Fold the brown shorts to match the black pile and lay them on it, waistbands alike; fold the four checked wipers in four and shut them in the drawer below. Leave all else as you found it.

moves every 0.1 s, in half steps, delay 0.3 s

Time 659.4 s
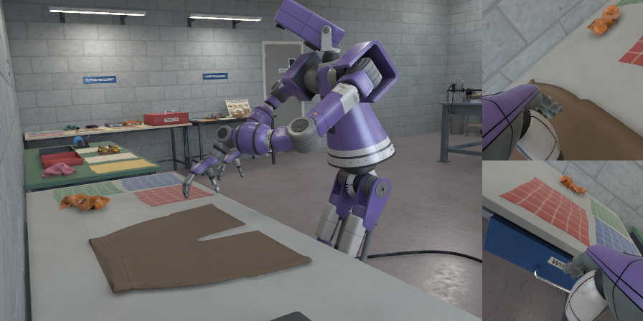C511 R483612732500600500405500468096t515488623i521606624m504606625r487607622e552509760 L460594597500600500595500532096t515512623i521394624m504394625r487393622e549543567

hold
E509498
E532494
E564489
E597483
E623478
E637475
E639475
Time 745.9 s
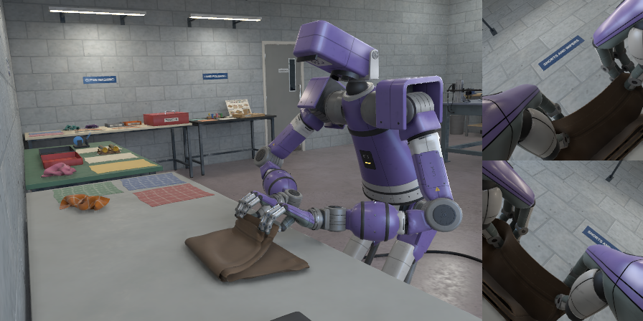C511 R497603544426548453469414461000t516547621i516559626m504558625r487552622e525577646 L512603515419548466549587506000t515452621i525443626m504442626r488449622e636597512

R514502508 L515502506
R516504509 L515504506
R516504509 L514504508
R516502509 L514502508499500502500
R512502507 L512502507
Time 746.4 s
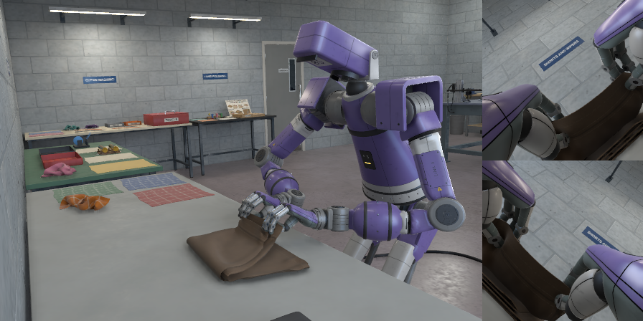C511 R500604546426548453469414460000t516546621i516559626m504558625r487552622e526577647 L516604517419548466549587506000t515452621i525443626m504442626r488449622e639596513

R509502505 L509502505
hold
hold
hold
hold
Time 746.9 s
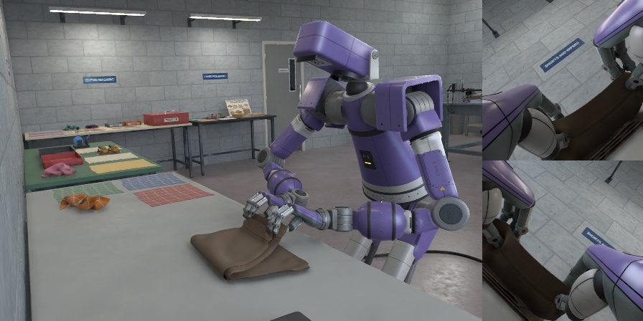C511 R504605547426548453469414460000t516546621i516559626m504558625r487552622e527578648 L519605518419548465549587506000t515452621i525443626m504442626r488449622e641596513

Rt503520490i504479492m500492496r500501500 Lt503480490i495518492m501510495r500499500
Rt501506497i504488495m500498498r500507500 Lt501495497i495509496m501503497r499493500
Rt498488502i502502499m500508501r500511500 Lt500513503i497497499m500495499r500487500
Rt497481503i499507499m500512502r500508499 Lt500520504i498492500m500493500r500490500
Rt497480503i500508500m500509501r500508500 Lt502520504i499491500m500493500r500491500
Rt499489502 Lt500511501i499494500m500496500
Rt500497501 Lt500503500i499499500m500499500
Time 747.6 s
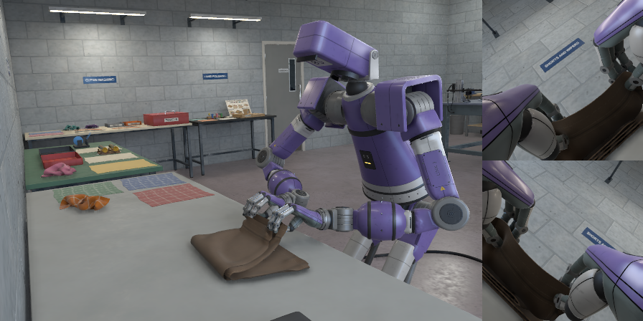C511 R504605547426548453469414460003t517541622i521559625m504560624r487560622e527578648 L519605518419548465549587506004t514459622i522441625m504439625r487440622e641596513

Lt500499500
Ri500499501r500501500
Ri500499500
hold
hold
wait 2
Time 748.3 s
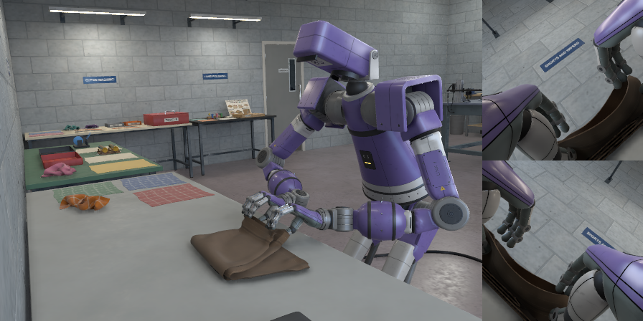C511 R504605547426548453469414460023t515527625i521565625m504566625r487566622e527578648 L519605518419548465549587506023t515473625i521434626m504434625r487433622e641596513

R502500501i500501500 L502500501
R504500505 L505502503
R508500507t500499499i500501500m500501500r500501500 L509502505t500501500i500499500m500499500r500499500
R514500508i500501500 L514500508
R518500510t500498500i500502500m500502500r500502500 L519500510t500502500i500498500m500498500r500498500
R521500511 L521500511
R523500512503500499500t500498500i500502500m500502500r500502500 L523498512t500502500i500498500m500498500r500498500
R523500512t500499500 L521500511501500498500
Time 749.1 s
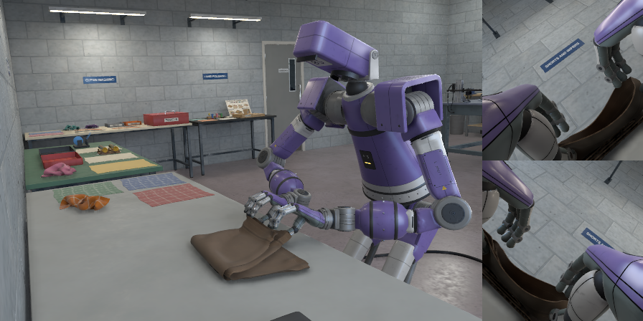C511 R507605549426548453469414461026t515526624i521567625m504567625r487568622e528578650 L522605520419548465549587506026t515474625i521433626m504433625r487432622e644595513

R521498511502500496500t500498500i500502500m500502500r500502500 L521498511503500495500t500502500i500498500m500498500r500498500
R521496511503500495500e501496507 L522496510503500495500
R521496511504500493500t500498500i500502500m500502500r500502500e499496506 L522496510503500495500i500498500m500498500r500498500
R521494511504500493500 L522496510504500493500
R519494510504500493500t500498500i500502500m500502500r500502500 L520492509504500493500t500502500i500498500m500498500
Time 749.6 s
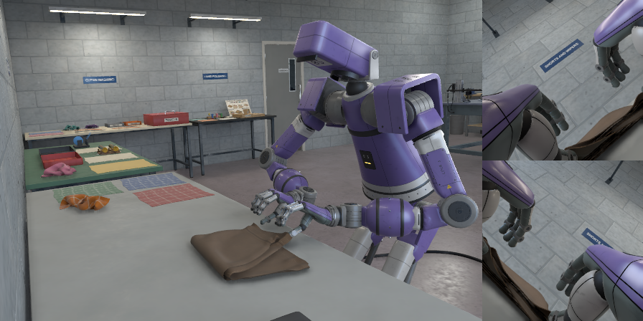C511 R513605552427551454467415459031t515524624i521570625m504570625r487570622e530579652 L528605523420550466551586507031t515477625i521430626m504430625r487429622e649594514

R518492510503500495500 L520492509504500493500m500499500r500499500
R514494508502500496500 L517494507503498495500m500499500
R512494507502500496500 L513494505502498496500
R509496505 L508496502
hold
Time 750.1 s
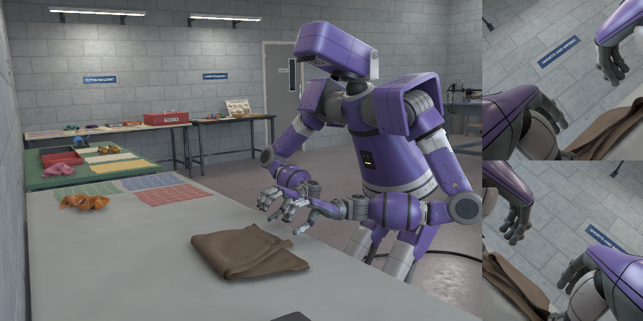C511 R518603555430556456462418456036t515522624i521572625m504572625r487573622e531578655 L533603525424556468556582510035t515478625i521428626m504428625r487427622e654593516

L500500500
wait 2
E509495
E532481
E564462
E595443
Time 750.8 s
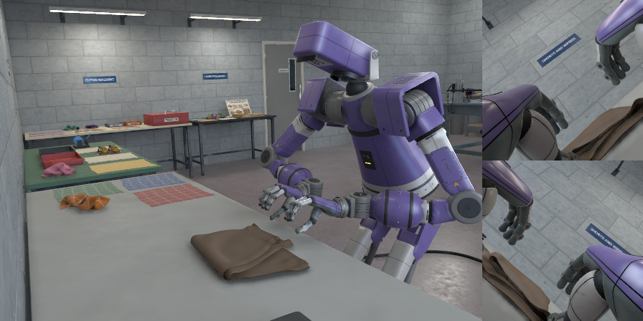C511 R519603556430557456462419456036t515522624i521572625m504572625r487573622e531578655 L534603525424557468557582511036t515479625i521428626m504428625r487427622e655592516

E613433
E613433
E595443
E563462
hold
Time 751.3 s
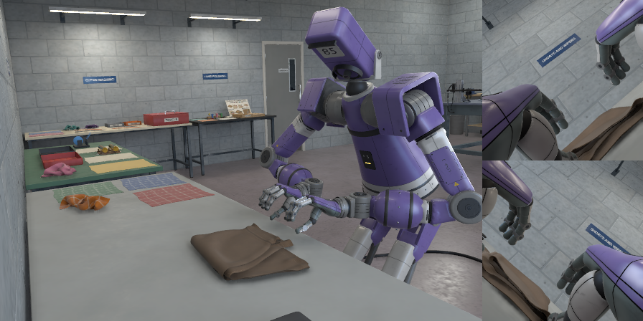C511 R519603556430557456462419456036t515522624i521572625m504572625r487573622e531578655 L534603525424557468557582511036t515479625i521428626m504428625r487427622e655592516

hold
hold
hold
hold
hold
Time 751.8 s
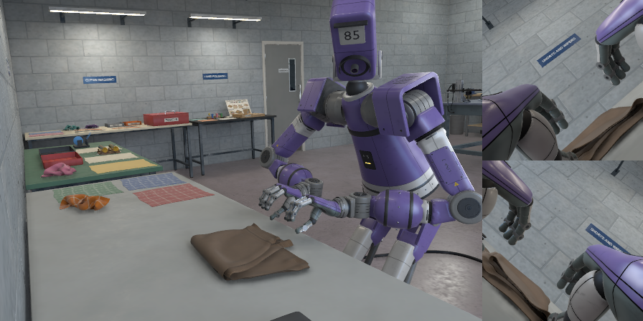C511 R519603556430557456462419456036t515522624i521572625m504572625r487573622e531578655 L534603525424557468557582511036t515479625i521428626m504428625r487427622e655592516

hold
E514497
E541490
E574482
E602475
E615471
E611472
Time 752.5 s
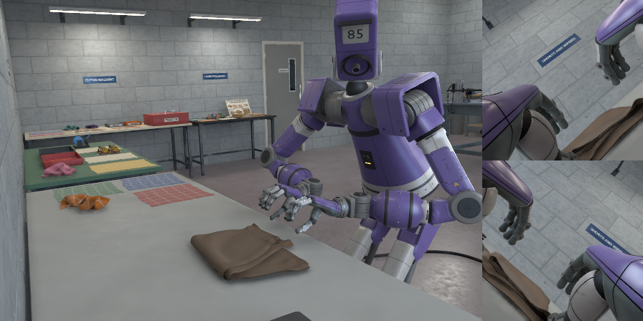C511 R519603556430557456462419456036t515522624i521572625m504572625r487573622e531578655 L534603525424557468557582511036t515479625i521428626m504428625r487427622e655592516

E588478
E554487
hold
hold
hold
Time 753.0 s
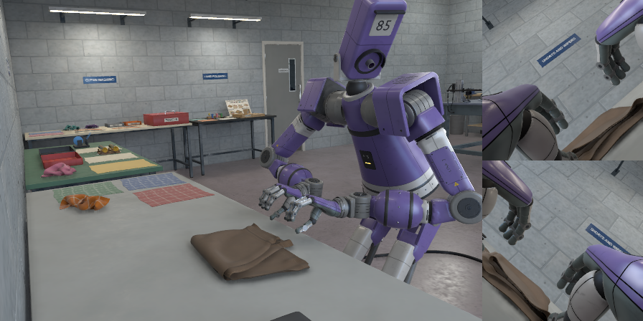C511 R519603556430557456462419456036t515522624i521572625m504572625r487573622e531578655 L534603525424557468557582511036t515479625i521428626m504428625r487427622e655592516

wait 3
E498500
E483503
E458508
E426514
E396519
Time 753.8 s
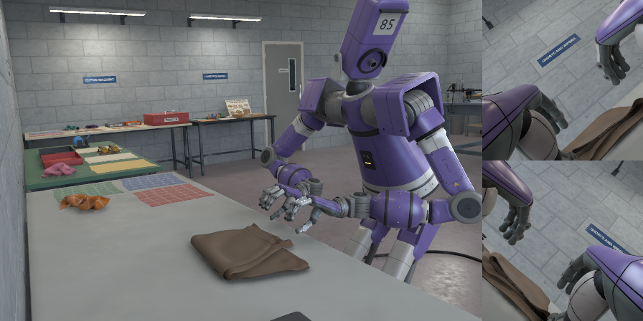C511 R519603556430557456462419456036t515522624i521572625m504572625r487573622e531578655 L534603525424557468557582511036t515479625i521428626m504428625r487427622e655592516

E370524
E353527
E344529
E346529
E358527
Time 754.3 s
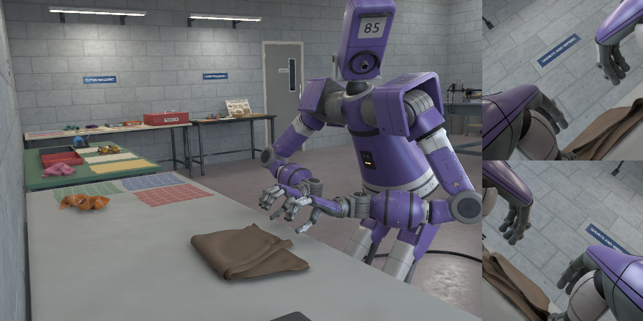C511 R519603556430557456462419456036t515522624i521572625m504572625r487573622e531578655 L534603525424557468557582511036t515479625i521428626m504428625r487427622e655592516

E381522
E410517
E444510
hold
hold
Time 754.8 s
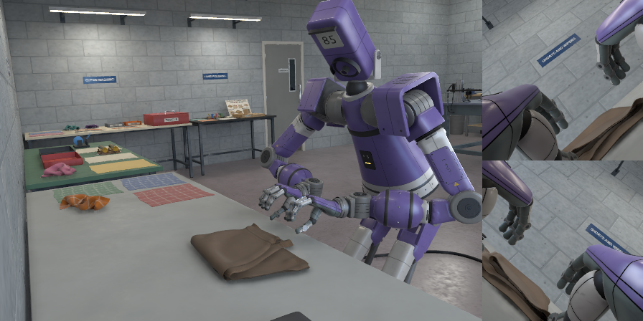C511 R519603556430557456462419456036t515522624i521572625m504572625r487573622e531578655 L534603525424557468557582511036t515479625i521428626m504428625r487427622e655592516

hold
hold
hold
hold
R495488497501502494500t500498500i500501500m500501500r500501500 L496488495503500495500i500499500r500499500
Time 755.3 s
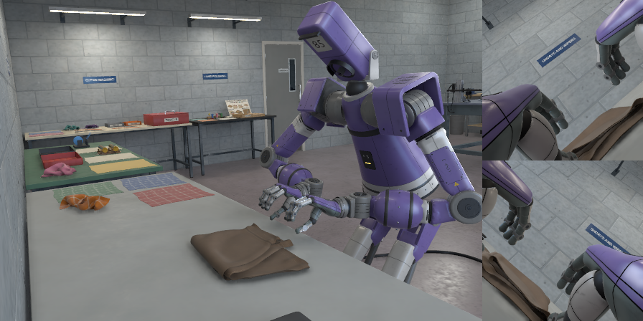C511 R519603556430557456462419456036t515522624i521572625m504572625r487573622e531578655 L534603525424557468557582511036t515479625i521428626m504428625r487427622e655592516

R489474494505502487500t500497500i500503500m500503500r500503500 L491472491507500490500t500502500i500498500m500498500r500498500
R481460492508502481500t500497500 L485458485510498485500t500503500i500497500m500497500r500497500
R474452488508502477500t500497500i500503500m500503500r500503500e470474488 L479452480513498480500t500502500i500499500m500499500r500499500
R470458484509502475500t500497500i500503500m500503500r500503500 L475458475515498476500t500504500i500496500m500496500r500496500
R466468479510504473500 L472470471516500475500t500502500i500499500m500499500r500499500
R462482477511504472500t501498500m500502500r500502500 L467484468516500475500t500503500i500497500m500497500r500497500
